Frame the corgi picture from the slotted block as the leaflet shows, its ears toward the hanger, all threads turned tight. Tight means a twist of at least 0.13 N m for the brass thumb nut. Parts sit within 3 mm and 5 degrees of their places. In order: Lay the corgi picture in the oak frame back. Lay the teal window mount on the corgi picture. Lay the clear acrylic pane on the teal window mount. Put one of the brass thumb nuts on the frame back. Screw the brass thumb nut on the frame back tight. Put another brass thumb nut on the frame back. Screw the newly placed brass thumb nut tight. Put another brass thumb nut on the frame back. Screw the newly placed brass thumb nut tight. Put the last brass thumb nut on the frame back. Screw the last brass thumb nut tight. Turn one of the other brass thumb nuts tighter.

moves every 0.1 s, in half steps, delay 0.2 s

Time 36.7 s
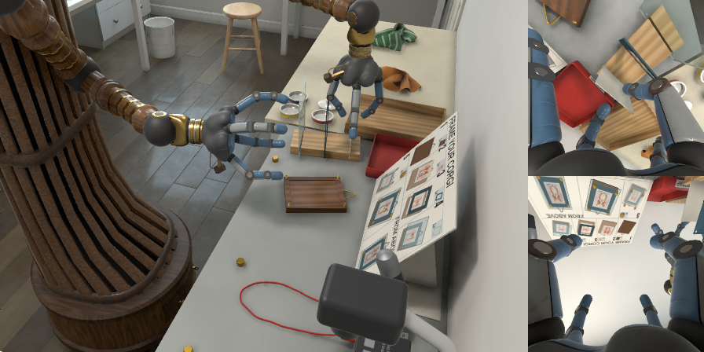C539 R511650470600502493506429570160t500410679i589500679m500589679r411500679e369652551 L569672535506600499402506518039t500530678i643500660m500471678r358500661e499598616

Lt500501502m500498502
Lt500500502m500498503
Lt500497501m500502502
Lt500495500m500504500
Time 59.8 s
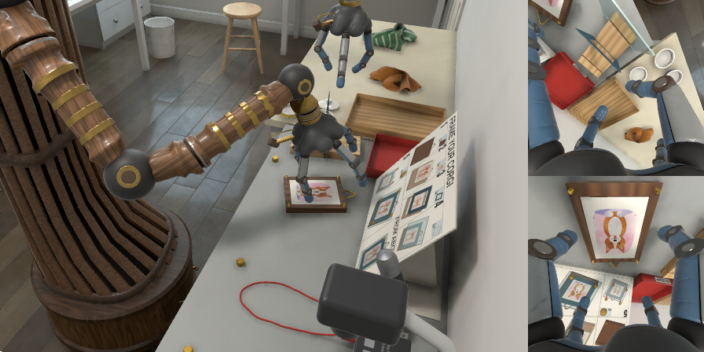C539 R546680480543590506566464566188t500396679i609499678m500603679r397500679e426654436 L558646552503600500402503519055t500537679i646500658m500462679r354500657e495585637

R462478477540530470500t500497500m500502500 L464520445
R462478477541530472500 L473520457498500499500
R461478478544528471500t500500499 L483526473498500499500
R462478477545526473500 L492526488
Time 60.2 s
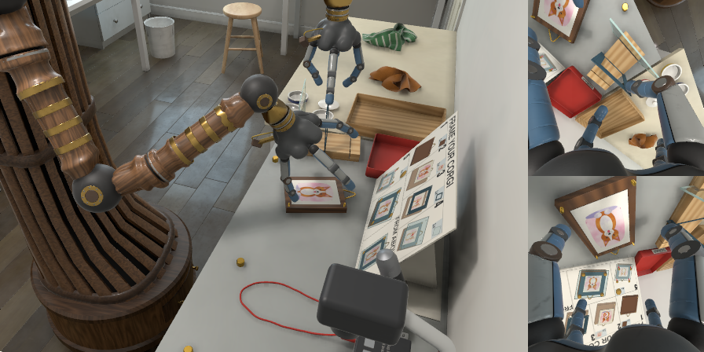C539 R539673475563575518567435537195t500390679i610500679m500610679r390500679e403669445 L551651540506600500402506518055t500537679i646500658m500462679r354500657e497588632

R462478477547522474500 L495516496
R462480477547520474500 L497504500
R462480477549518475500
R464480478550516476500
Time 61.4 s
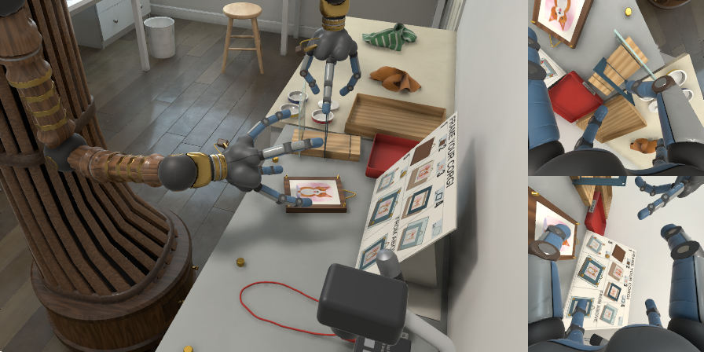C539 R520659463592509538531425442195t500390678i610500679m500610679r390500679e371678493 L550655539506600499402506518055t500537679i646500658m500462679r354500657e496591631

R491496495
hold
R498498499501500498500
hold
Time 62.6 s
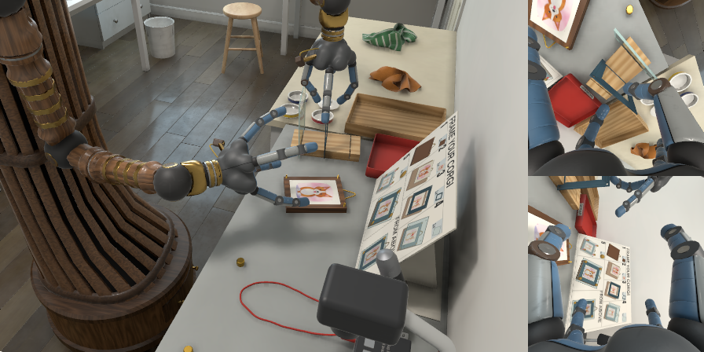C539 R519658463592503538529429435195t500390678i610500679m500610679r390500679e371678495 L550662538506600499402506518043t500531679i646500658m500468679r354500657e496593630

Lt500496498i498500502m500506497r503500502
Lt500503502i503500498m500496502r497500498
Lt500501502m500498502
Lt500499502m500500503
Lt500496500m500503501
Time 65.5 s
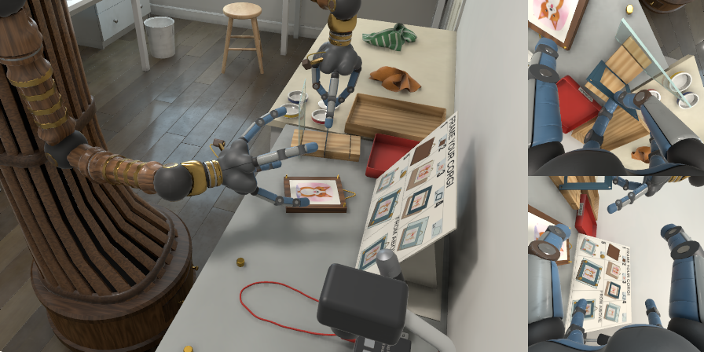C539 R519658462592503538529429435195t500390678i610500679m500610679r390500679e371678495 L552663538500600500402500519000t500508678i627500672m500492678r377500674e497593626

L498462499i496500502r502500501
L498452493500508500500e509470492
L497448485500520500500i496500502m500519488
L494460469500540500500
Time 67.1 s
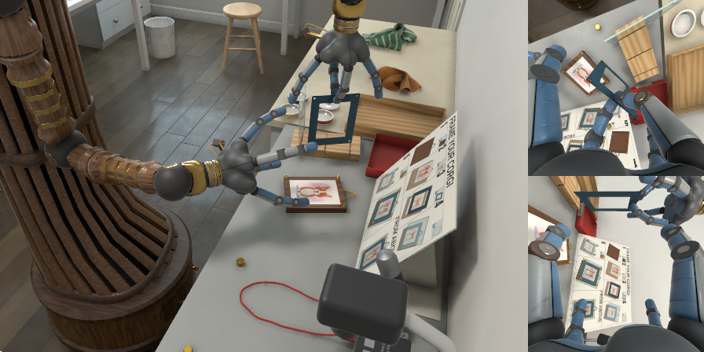C539 R519658462592503538529429435195t500390678i610500679m500610679r390500679e371678495 L550645509500600501499499600000t500508678i616500677m500492678r384500677e504578601

L494490454501566498500
L492490452501568498500
L492490452498568499500
L494490454498566499500e498492452
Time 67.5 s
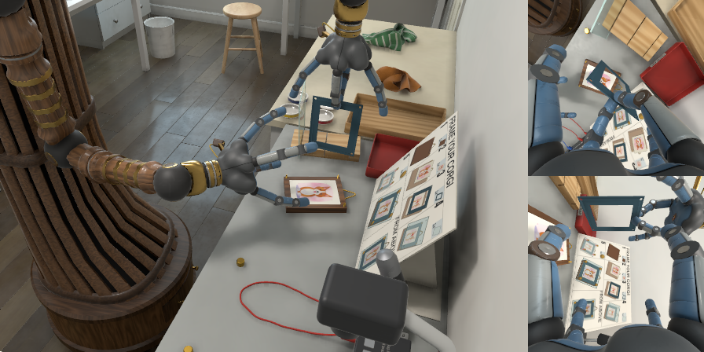C539 R519658462592503538529429435195t500390678i610500679m500610679r390500679e371678495 L549643499500600501548499588000t500508678i616500677m500492678r384500677e505575591

L492490452500564500500e496484448
L486490445500558500500
L478494438498546499500
L472496439500526497500
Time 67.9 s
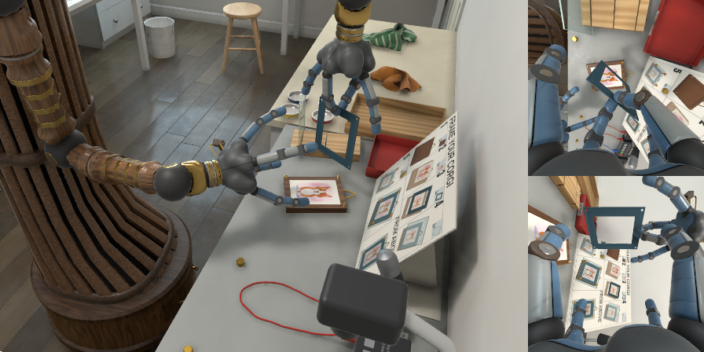C539 R519658462592503538529429435195t500390678i610500679m500610679r390500679e371678495 L548641489500600501581500559000t500508678i616500677m500492678r384500677e504573584

L470498445500510497500
L474498456
L478498467
L485498483
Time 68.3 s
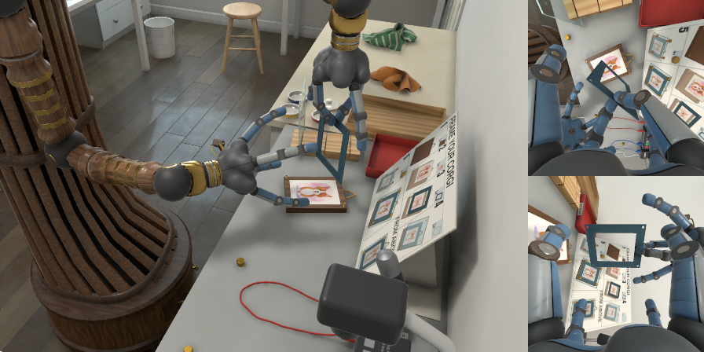C539 R519658462592503538529430435195t500390678i610500679m500610679r390500679e371678495 L543641475501600501592499539000t500508678i616500677m500492678r384500677e502573570

hold
hold
L499498504499500502500
L499498502
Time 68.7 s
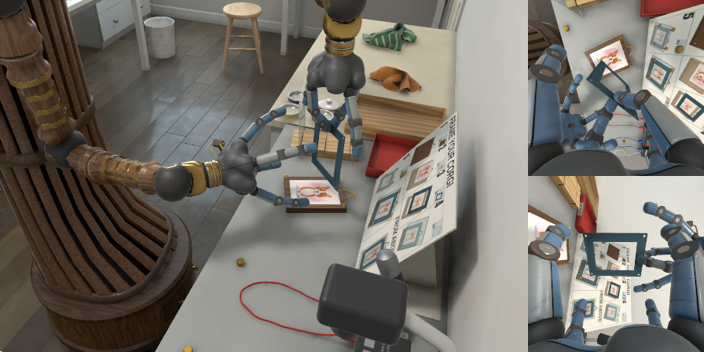C539 R519658462592503538529430435195t500390678i610500679m500610679r390500679e371678495 L541641471501600500592499539000t500508678i616500677m500492678r384500677e501573568

Le499494492
hold
hold
L497498503
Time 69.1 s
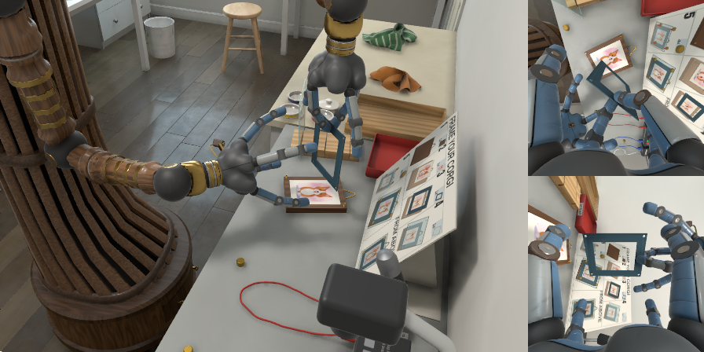C539 R519658462592503538529430435195t500390678i610500679m500610679r390500679e371678495 L541641471500600500592500539000t500508678i616500677m500492678r384500677e501572568

hold
R508500506
R524500512500498500500
R539500516
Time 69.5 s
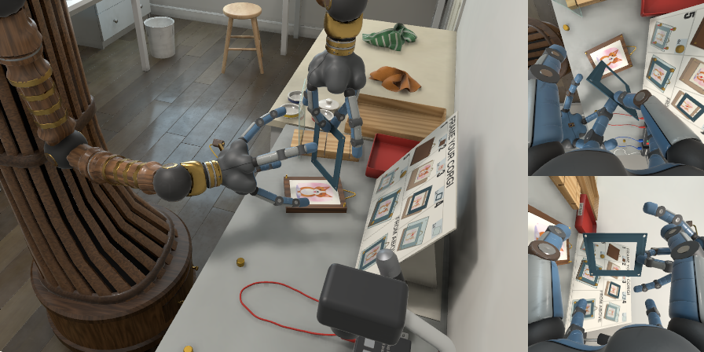C539 R519658462592503538529430435195t500390678i610500679m500610679r390500679e371678495 L541641471500600500592500539000t500508678i616500677m500492678r384500677e501572568

R546500517498498499500
R548500521
R546500522501498498500
R543498520
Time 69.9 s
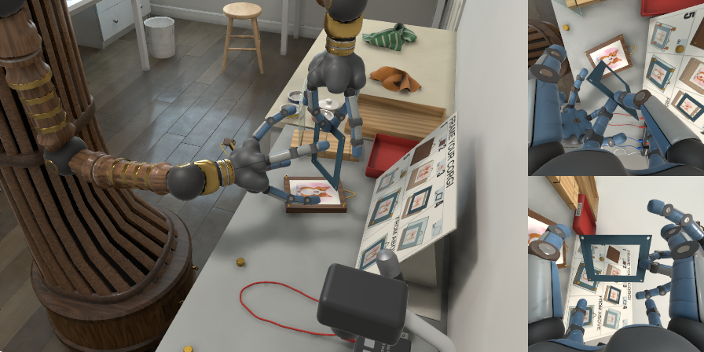C539 R528659465592503540530429436195t500390678i610500679m500610679r390500679e374679485 L541641471500600500592500539000t500508678i616500677m500492678r384500677e501572568

R539498519
R532498518
R523498513
R515498510
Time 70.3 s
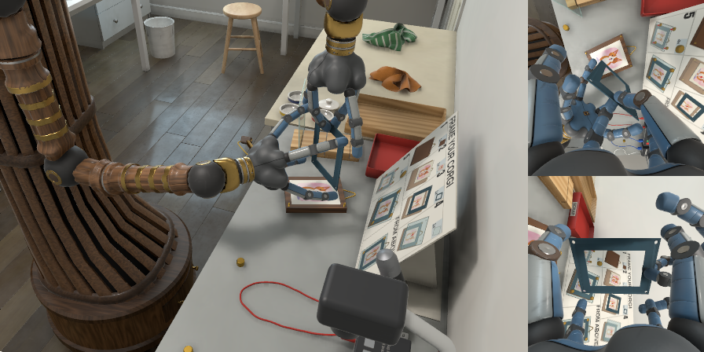C539 R537659469591502541530430436195t500390678i610500679m500610679r390500679e377679478 L541641471500600500592500539000t500508678i616500677m500492678r384500677e502572568

hold
hold
hold
Rt500507501i495500500m500494500r505500500
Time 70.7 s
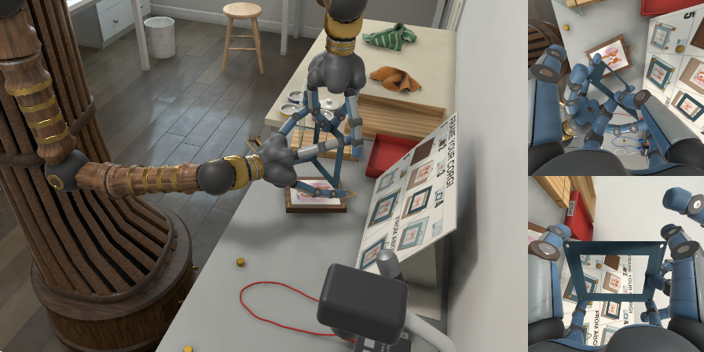C539 R541659471591502541530429436195t500390678i610500679m500610679r390500679e379679474 L541641471500600500592500539000t500508678i616500677m500492678r384500677e502572568

Rt500512501i489500500m500489500r511500500
Rt500512500i489500500m500488500r511500500
Rt500501500i503501500m500493500r498500500
Rt500499501i497501502m501497502r504498502
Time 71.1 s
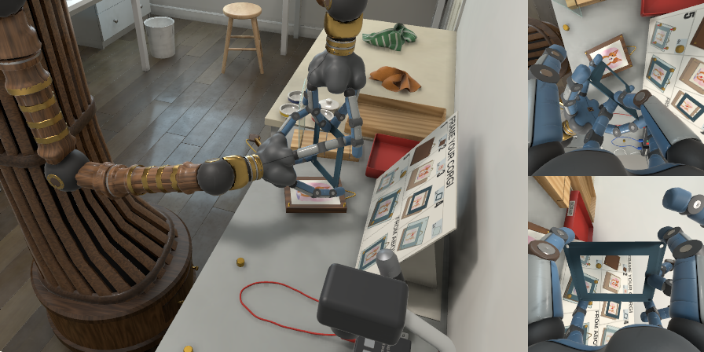C539 R541659471591502541530429436185t500398679i603499679m500602679r397501679e379679474 L541641471500600500592500539000t500508678i616500677m500492678r384500677e502572568

Rt500500502i493502503m501496503r508498503
Ri492501502m501497502r508499502
Rt500503501i494501501m501496501r505499501
hold
hold
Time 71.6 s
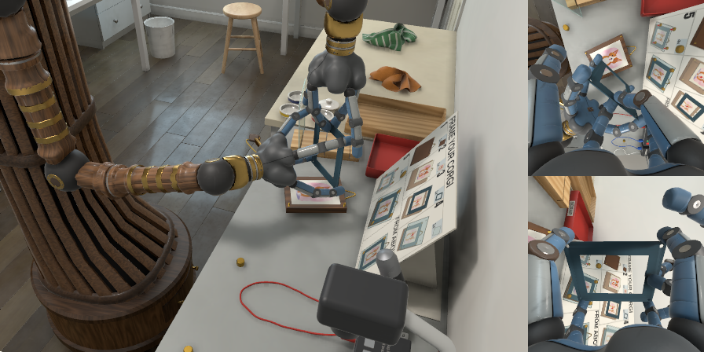C539 R541659471591502541530429436185t500397680i603499679m500601680r397500680e379679474 L541641471500600500592500539000t500508678i616500677m500492678r384500677e502572568

Rr505498502
hold
R497498503
R499498504
hold
Lm501518488
hold
Rm502496501r506497501 Lt500490494m500514492
Lt500496498m500505497
Lt500501500m500499500
Lt500501500
Lt500502499m500499499
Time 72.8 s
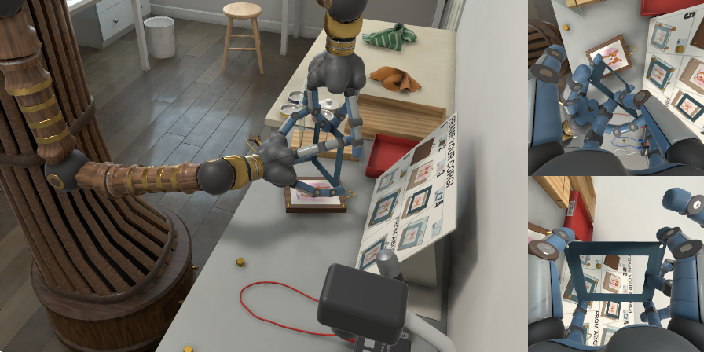C539 R541659471591502540530430436185t500396680i603499679m499601680r397500679e379679474 L541641471500600500592500539000t500510679i616500677m500491679r384500677e502572568

Lt500502499m500498499
Lt500506500i505500497m500494500r494500497
Lt500511501i516500491m500488501r484500491
Lt500512501i517500490m500487501r480500488
Li516500490r480500487
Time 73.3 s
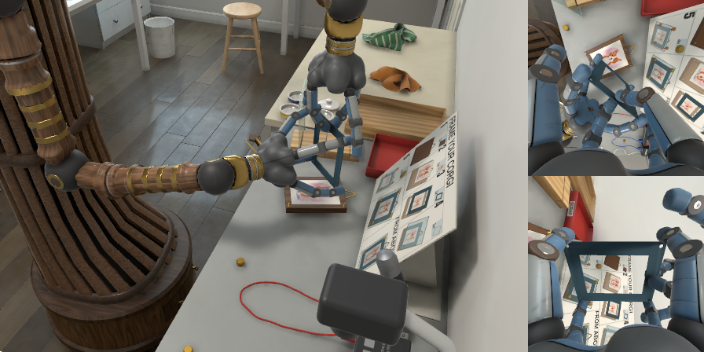C539 R541659471591502541530430436185t500396680i603499679m499601680r397500679e379679474 L541641471500600500592500539005t500513678i617500676m500489678r383500677e502572568

Rm503497501 Li512500491r485500490
Li510500493r491500493
Li507500494m500499500r495500496
Li505500496
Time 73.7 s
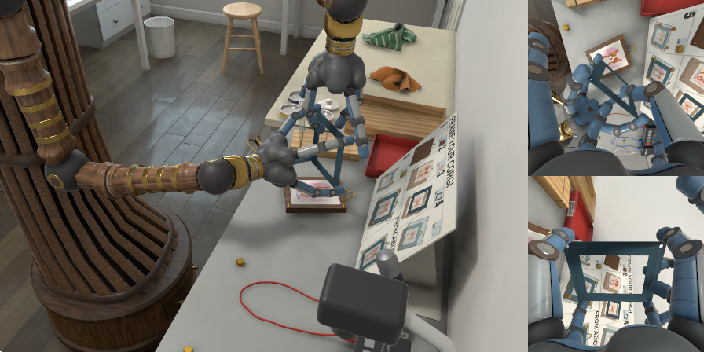C539 R541659471591502541530429436185t500396680i603499679m500601680r397500679e379679474 L541641471500600500592500539029t500525679i639500663m500476679r358500661e501572568

L497494503t500502500m500497500
L500474503t500508500m500492500
L505450507t500512500m500487500
L520432519500494500500t500510500
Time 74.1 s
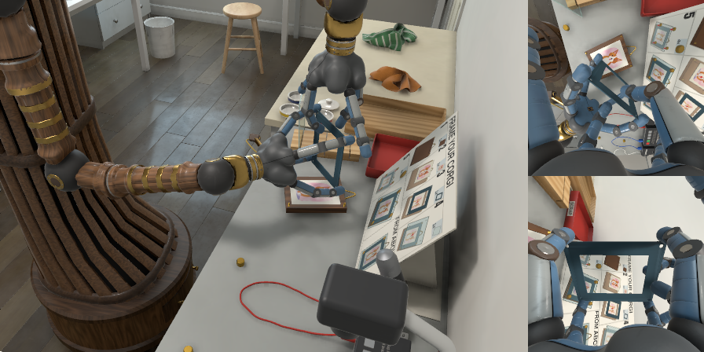C539 R541659471591502541530429436185t500396680i603498679m500601680r397500679e379679474 L541640471500600500592500539032t500526679i646500658m500474679r354500658e502571568

L535432539500482500500
L535462567500458500500e510482542
L526496588500436500500e514500571
L520514596500424500500e513514580
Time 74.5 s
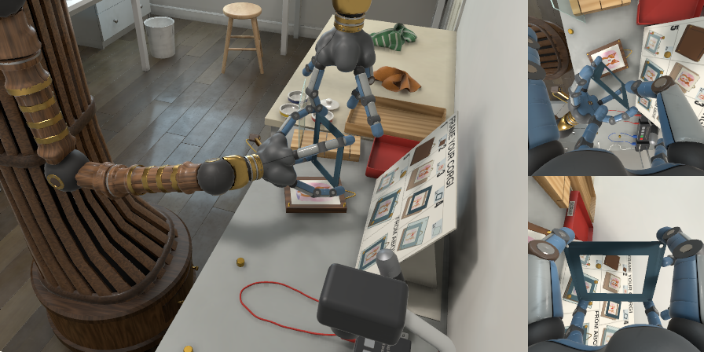C539 R541659471591502541530430436185t500396680i603498679m500601680r397500679e379679474 L546627477501600500588499548055t500538679i646500658m500463679r354500658e503565574

L518516595500422500500e508518579
L516518595500424500500e505518579
R497498500 L517516594499424502500e502516577
L517516594500424503500e498518573
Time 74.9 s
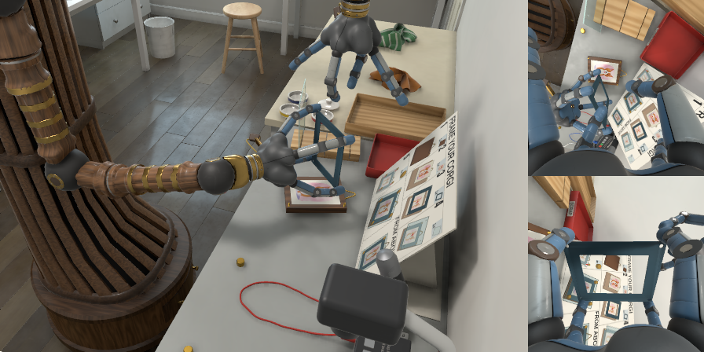C539 R541659471591502541530429436185t500396680i603498679m500601680r397500679e379679474 L551630497501600500548499588056t500538679i646500658m500462679r354500658e505568593

L517516594500424503500e496518569
L517516594500424500500e494516567
L517516594500424500500e490516569
L517516594502424501500e488518562
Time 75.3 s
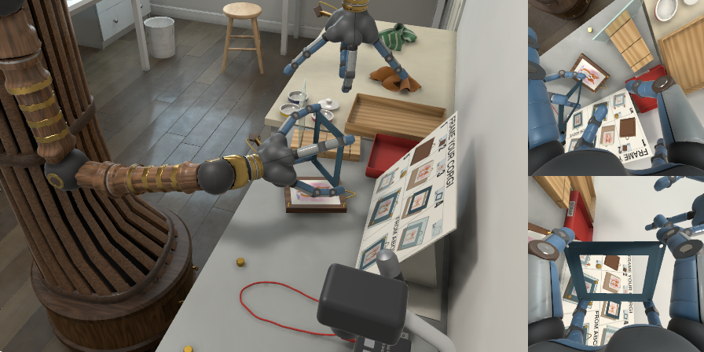C539 R541659471591502541530429436185t500396680i603498679m500601680r397500679e378679474 L555633515501600500499500600056t500538679i646500658m500462679r354500658e504571607

L517516594502424501500e486520558
L517516591500426500500e484516561
L515514587500430500500
L512512577500436500500
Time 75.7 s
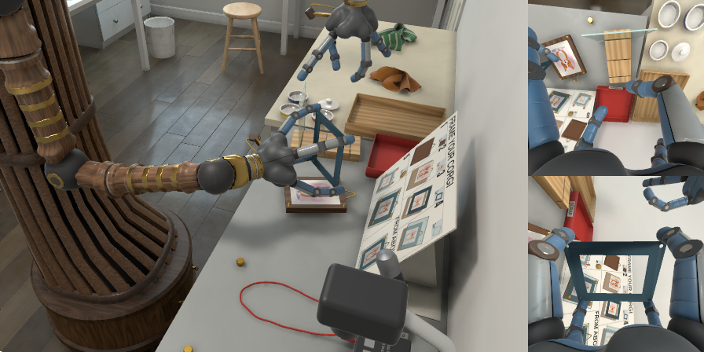C539 R541659471591502541530429436185t500396680i603498679m500601680r397500679e379678474 L559638538501600500438500578056t500538679i646500658m500462679r354500658e500575626

L513510567500442500500
L510510557500452500500e488508531
L508508550500460500500
L506506541500468500500
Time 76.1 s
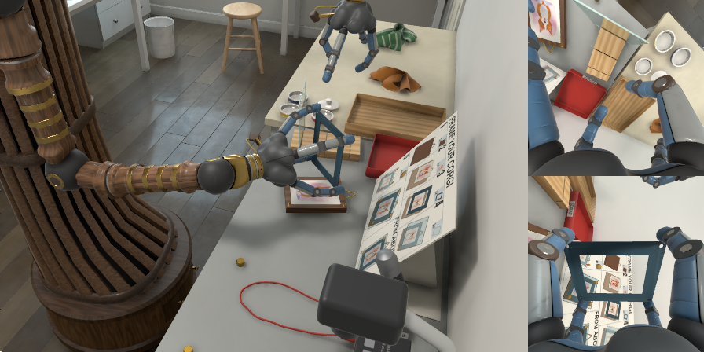C539 R541659471591502541530429436185t500396680i603498679m500601680r397500679e379679474 L562641554501600500409501541056t500538679i646500658m500462679r354500658e496578637

L503504531500474500500
L500500516500486500500
hold
hold
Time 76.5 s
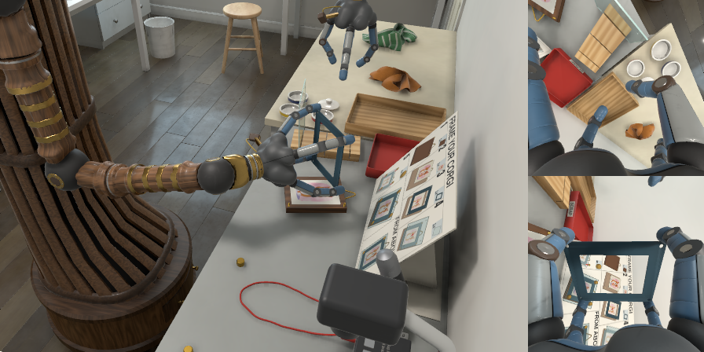C539 R541659472591502541530429436185t500396680i603498679m500601680r397500679e379679474 L564642563501600500402501519056t500538679i646500658m500462679r354500658e494580641

hold
hold
hold
L497498497
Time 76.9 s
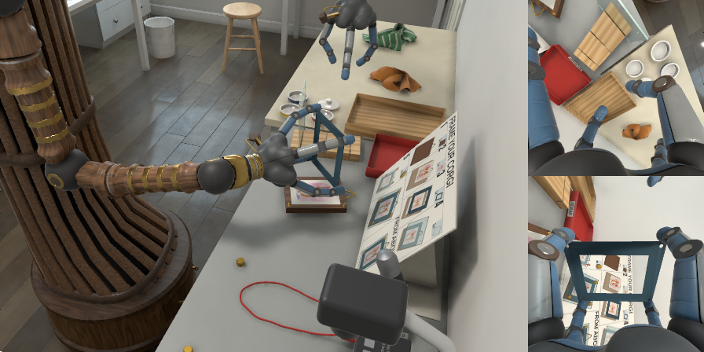C539 R541659471591502541530429436185t500396680i603498679m500601680r397500679e379679474 L564642563500600500402501519056t500538679i646500658m500462679r354500658e494580641

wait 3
R497504500498500509500
R496510505496500520500 L498498499
R497514507495500532500
R498518509494502539500
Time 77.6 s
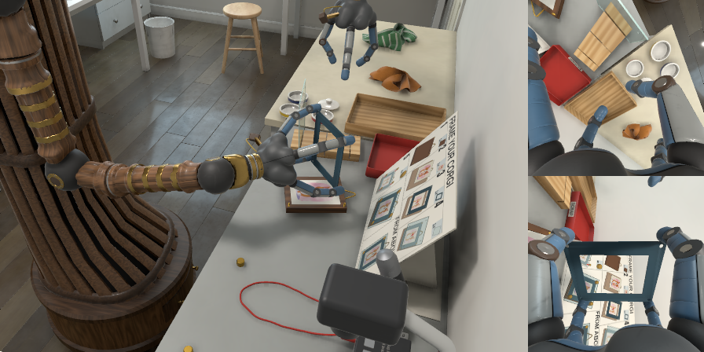C539 R541660472591505540532430436185t500396680i603498679m500601680r397500679e379679474 L564642562500600500402501519056t500538679i646500658m500462679r354500658e494580641

R498522509492502545500
R500526510491504549500
R500526510490506551500e558478410
R498526512490506551500t499502501i494501502r505497501e568468406
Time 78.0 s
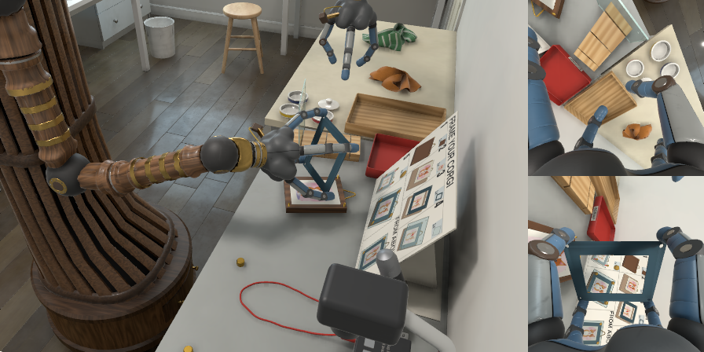C539 R540666474585536538552440439185t500396680i603498679m500601680r397500679e385677463 L564642562500600500402501519056t500538679i646500658m500462679r354500658e495580641

R498526509490506551500e580460411
R498524512490508551500e591452419
R500526513488508550500
R501526514488508550500
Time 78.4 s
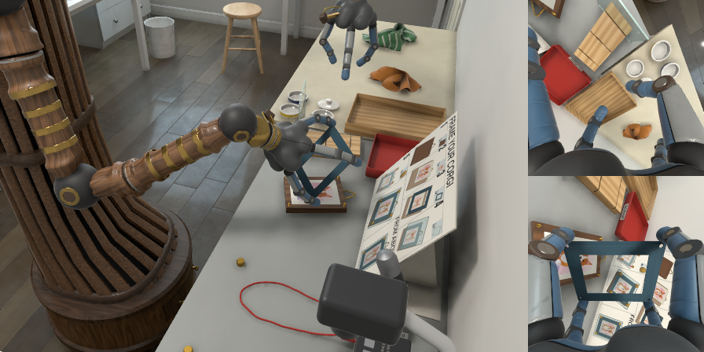C539 R540673476567567530568458440186t500396680i603498679m500601680r397499679e401670445 L564642562501600500402501519056t500538679i646500658m500462679r354500658e495580641

R503526513487510548500
R501526511487510548500
R500526513486510546500
R501524511486510543500
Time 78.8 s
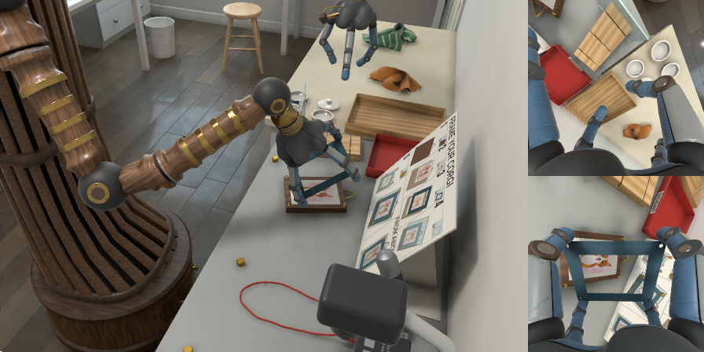C539 R540681478540590518575479437186t500396680i603498680m500601680r397499679e422657438 L564642562500600500402501519056t500538679i646500658m500462679r354500658e494580641

R501522511487508538500
R501520508486508533500
R499522507489508527500
R498524506491506521500
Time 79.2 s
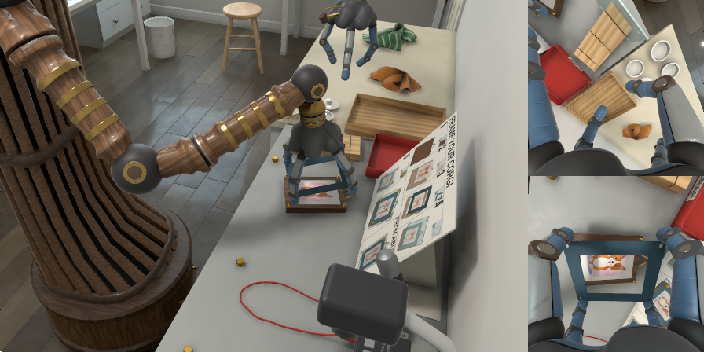C539 R539687480512599506574496433186t500396680i603498680m500601680r397499679e439646441 L564642562500600500402501519056t500538679i646500658m500462679r354500658e494580641

R497528503494504513500e530478514
R497530500497502507500
R498518499
hold
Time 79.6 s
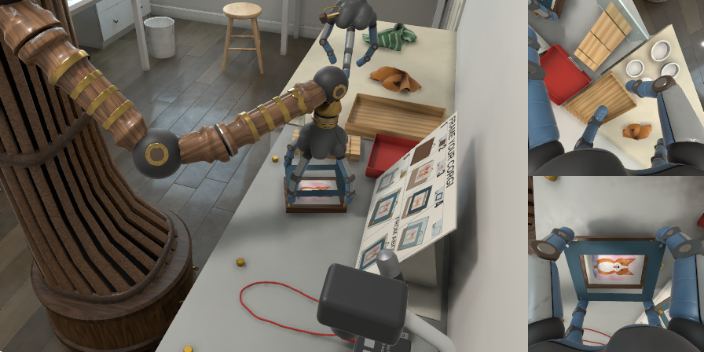C539 R539693481497600500571502430186t500396680i603498680m500601680r397499679e445642444 L564642563500600500402501519056t500538679i646500658m500462679r354500658e494580641

hold
hold
hold
R497500497
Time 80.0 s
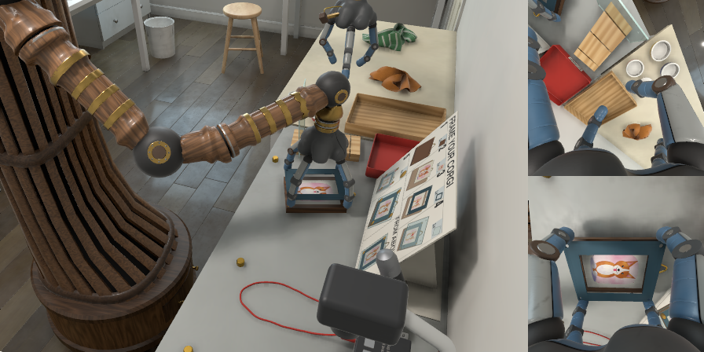C539 R539694481497600499571502430186t500396680i603498680m500601680r397499679e445642444 L564642562500600500402501519056t500538679i646500658m500462679r354500658e494580641

hold
hold
hold
R498508496502500501500
R499518494
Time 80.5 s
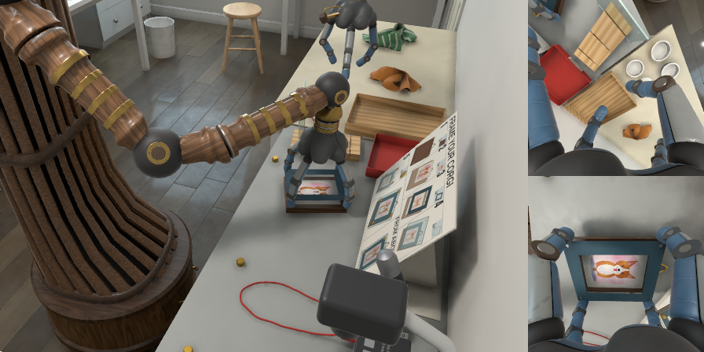C539 R539695481497600499571502430186t500396680i603498680m500601680r397499679e445642444 L564642562500600500402501519056t500538679i646500658m500462679r354500658e494580641

R498516496500500503500
R498510496
R500504497
R498502499
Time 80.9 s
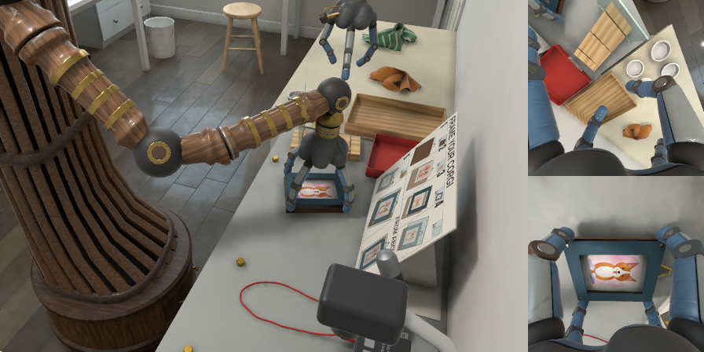C539 R539698481495600500571503430186t500396680i603498679m500601680r397499679e445642444 L564642562500600500402501519056t500538679i646500658m500462679r354500658e494580641

R499502502
hold
R497502500
R494502501
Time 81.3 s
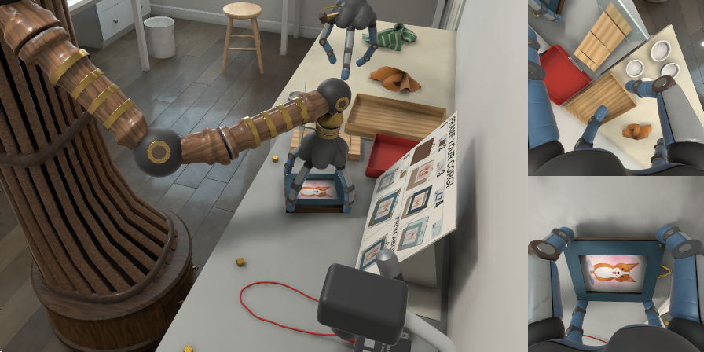C539 R539698481496600500571503430186t500396680i603497680m500601680r397499679e445642445 L564642562500600500402501519056t500538679i646500658m500462679r354500658e494580641

R494502498
R495502496
R497502497
R498504499
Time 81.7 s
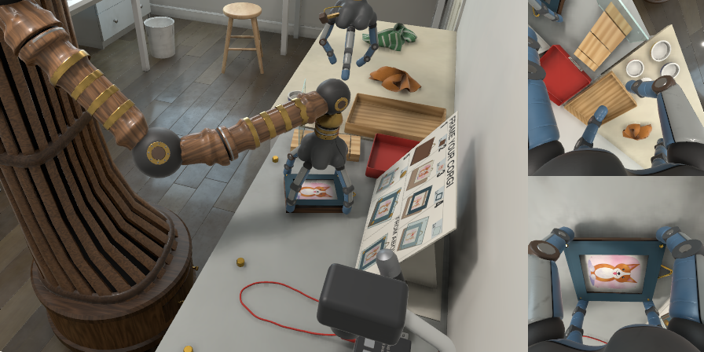C539 R539699481496600500571503430186t500396680i603498680m500601680r397499679e445643445 L564642562500600500402500519056t500538679i646500658m500462679r354500658e494580641

R500506500
R498506499
hold
hold
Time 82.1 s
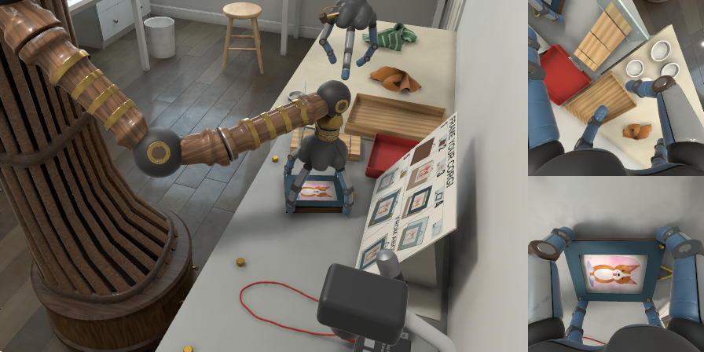C539 R539700481495600500571503430186t500396680i602497680m500601680r397499679e445643445 L564642562500600500402501519056t500538679i646500658m500462679r354500658e494580641

hold
Rt499501500i497503501m502499500r504499501
Rt499493496i508503497m501509497r493499498
Rt500479489i522503491m501523491r478500491
Rt500479488i524502490m500530486r476501490
Rt500478485i527500485m499527485r473501485
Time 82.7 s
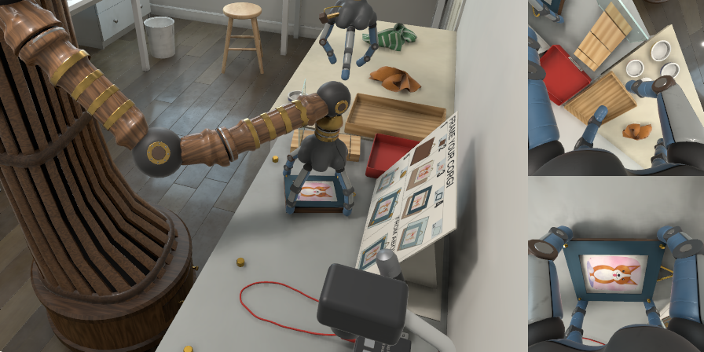C539 R539700481495600500571503430195t500386675i611500677m501611676r389499677e445643445 L564642562500600500402501519056t500538679i646500658m500462679r354500658e494580641

Rr483501489
hold
Rt500497497
R498498499
